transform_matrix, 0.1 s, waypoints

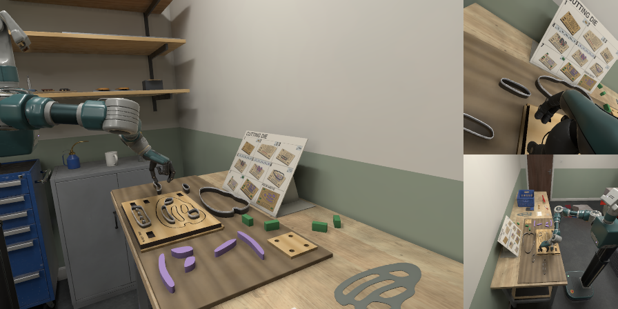R 532 -46 96, 0 -1 -100, 94 -33 0, 37, tips 15 21 124, 24 72 126, 7 73 125, -10 41 66, -21 40 59. Base. Camera 251 -1223 416, 46 87 -19, 88 -47 -5
matrix: 0.331 0.944 -0.002 0.532 0.944 -0.331 -0.007 -0.046 -0.008 0.000 -1.000 0.096; gripper: 0.037; thumb: 0.015 0.021 0.124; index: 0.024 0.072 0.126; middle: 0.007 0.073 0.125; ring: -0.010 0.041 0.066; little: -0.021 0.040 0.059
base: 0.000 0.000 0.000

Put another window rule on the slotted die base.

matrix: 0.276 0.961 0.002 0.535 0.961 -0.276 -0.012 -0.009 -0.011 0.005 -1.000 0.096; thumb: 0.015 0.020 0.124; index: 0.025 0.073 0.126; middle: 0.007 0.072 0.125; ring: -0.010 0.040 0.065
base: 0.000 0.001 0.000
